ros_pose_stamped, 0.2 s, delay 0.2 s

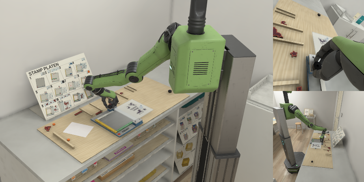R 369 -506 53, -4 -9 -100, -97 -22 6, 21, tips 13 29 124, 24 65 125, 6 65 125, -11 43 56. Base. Camera 425 1130 1067, -11 -87 -49, -99 12 2
pose: {position: {x: 0.3687, y: -0.5062, z: 0.0528}, orientation: {x: 0.781, y: -0.623, z: 0.014, w: 0.047}}
gripper: {position: 0.0208}
thumb: {thumb_x: 0.0131, thumb_y: 0.0290, thumb_z: 0.1243}
index: {index_x: 0.0238, index_y: 0.0649, index_z: 0.1254}
middle: {middle_x: 0.0056, middle_y: 0.0647, middle_z: 0.1250}
ring: {ring_x: -0.0105, ring_y: 0.0427, ring_z: 0.0563}
base: {forward: 0.0000, left: 0.0000, turn_left: 0.000}

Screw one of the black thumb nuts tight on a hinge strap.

pose: {position: {x: 0.3670, y: -0.5074, z: 0.0532}, orientation: {x: 0.920, y: -0.392, z: 0.002, w: -0.006}}
gripper: {position: 0.0283}
thumb: {thumb_x: 0.0130, thumb_y: 0.0256, thumb_z: 0.1244}
index: {index_x: 0.0238, index_y: 0.0684, index_z: 0.1254}
middle: {middle_x: 0.0056, middle_y: 0.0692, middle_z: 0.1250}
ring: {ring_x: -0.0105, ring_y: 0.0423, ring_z: 0.0565}
